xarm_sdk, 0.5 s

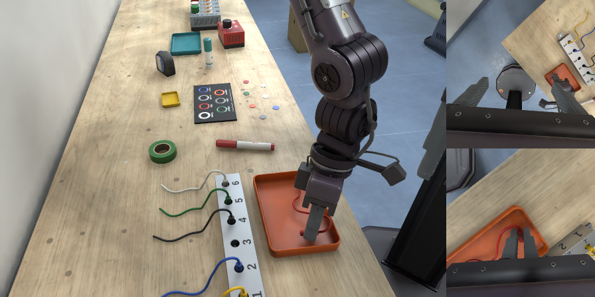R 423 -195 29, 29 3 -96, 92 26 29, 9. L 512 -18 314, 0 0 -100, 0 -100 0, 110. Camera 777 -76 512, -58 -50 -64, -62 78 -4
right.set_servo_cartesian([423.2, -194.6, 29.4, 163.1, 2.9, 105.0])
right.set_gripper_position(70)
left.set_servo_cartesian([511.7, -18.4, 313.9, -179.9, 0.1, 0.0])
left.set_gripper_position(850)

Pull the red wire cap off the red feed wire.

right.set_servo_cartesian([432.4, -205.0, 23.2, 161.9, 5.2, 105.0])
right.set_gripper_position(0)
left.set_servo_cartesian([512.1, -18.2, 313.7, -180.0, 0.0, 0.0])
